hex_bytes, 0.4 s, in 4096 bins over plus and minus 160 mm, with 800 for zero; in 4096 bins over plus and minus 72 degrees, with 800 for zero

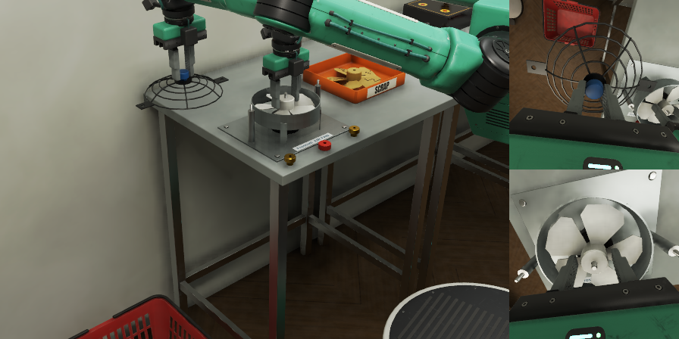R 73 708 1505, 0 100 0, 76 0 65, 54. L -165 602 1424, 1 100 0, 77 -1 64, 27. Base. Camera 789, 0 52 86, 100 0 0

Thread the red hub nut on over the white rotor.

6DD8005EC7FB7FC69893D800800800800800800FF9800800800
